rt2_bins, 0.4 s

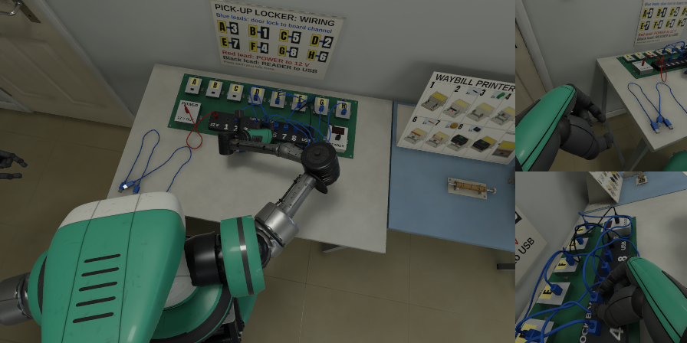R 525 -353 64, 74 -30 -60, -43 -90 -9, 3, tips 13 34 125, 15 59 126, 7 45 62, -10 43 56, -22 42 51. L 424 431 215, -19 -58 -79, -92 38 -5, 9, tips 15 -29 124, 15 -64 126, 7 -43 74, -10 -40 66, -21 -39 59. Base. Camera 12 -231 1061, 31 -6 -95, -17 -98 0

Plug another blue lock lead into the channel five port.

0 128 128 127 129 129 128 255 128 128 128 128 128 128 128 128 128 128 128 128 128 128 128 128 128 128 128 128 128 230 128 128 128 128 128 128 128 128 128 128 128 128 128 128 128 128 128 128
